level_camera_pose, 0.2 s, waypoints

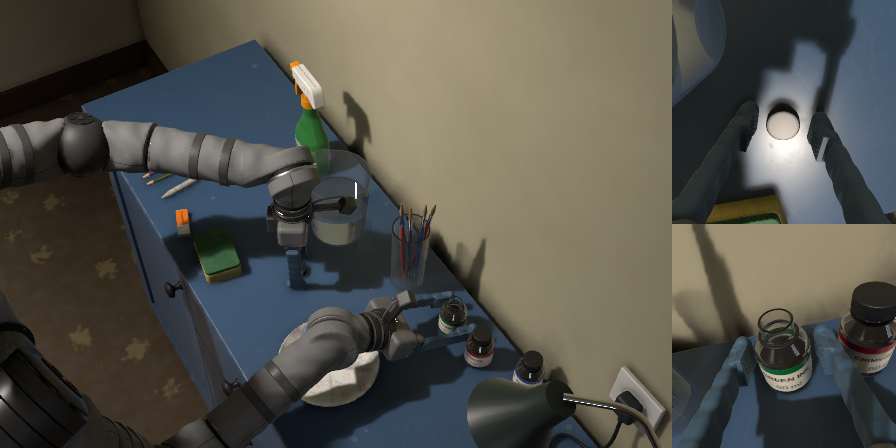R 183 1300 865, 83 37 41, 44 0 -90, 58. L -91 1315 985, 0 100 0, -4 0 -100, 50. Camera 2131, -1 77 64, 100 2 0
R546825466583537541544500410058 L477829496500600500496500400050

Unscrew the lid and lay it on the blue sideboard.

R544824466583537541544500410058 L477826496500600500496500400050
